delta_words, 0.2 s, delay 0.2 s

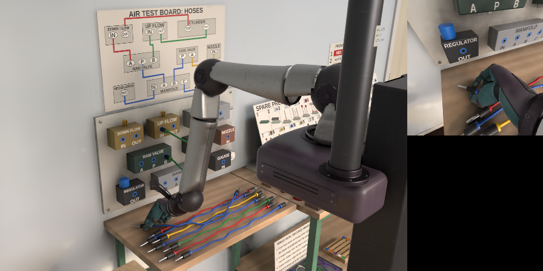R -181 739 1159, -62 79 -2, -4 0 100, 9, tips 15 30 124, 16 65 125, 7 43 74, -9 41 66, -22 39 59. Base. Camera 1604, 0 35 94, 100 0 0

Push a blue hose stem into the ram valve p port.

R down 3 close 8t500509498i501492498m500500499r500500499l500500499 B500500500
